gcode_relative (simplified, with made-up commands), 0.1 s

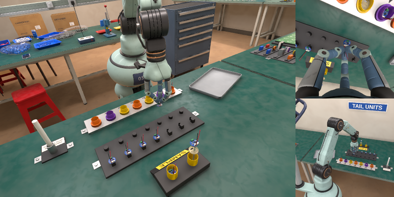R 452 -169 95, 4 -1 -100, 21 98 0, 1, tips 0 -8 146, 8 4 147, -7 4 147. Base. Camera 853 -441 439, -72 40 -57, 54 84 -9

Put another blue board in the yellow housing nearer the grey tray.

G91 G1 X-14.3 Y4.4 Z-0.2 A-0.1 B-0.2 C-0.1 S0.0
